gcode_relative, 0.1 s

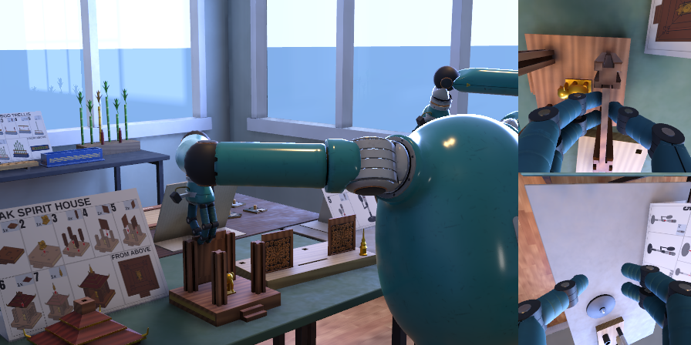R 393 -413 325, 34 -16 -93, 94 4 34, 35, tips 0 -26 146, 12 26 146, -12 25 146. L 508 329 166, -3 -3 -100, 100 2 -3, 1, tips 0 10 145, 12 -8 146, -12 -8 147. Camera -867 1232 638, 77 -61 -18, -62 -78 -1

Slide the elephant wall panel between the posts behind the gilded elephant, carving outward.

T1 G91 G1 X0.0 Y0.0 Z0.0 A0.0 B0.0 C0.0 S34.7
T2 G91 G1 X-0.2 Y0.0 Z-3.9 A0.0 B0.0 C0.0 S0.0
